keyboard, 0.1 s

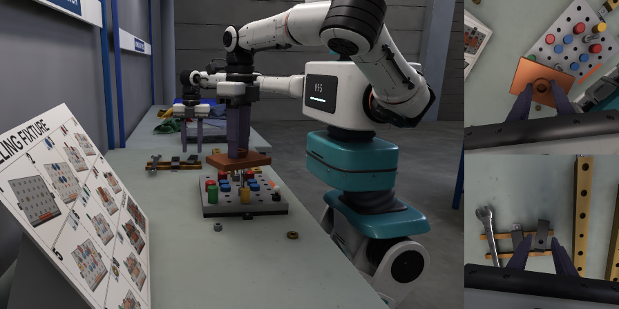R -144 311 1300, 1 100 0, 100 0 -8, 44. L 18 206 845, 0 100 0, 50 0 87, 41. Base. Camera 372, 0 25 97, 100 -2 0

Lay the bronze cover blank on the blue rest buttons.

L> d2 r1 w26 e5 x10
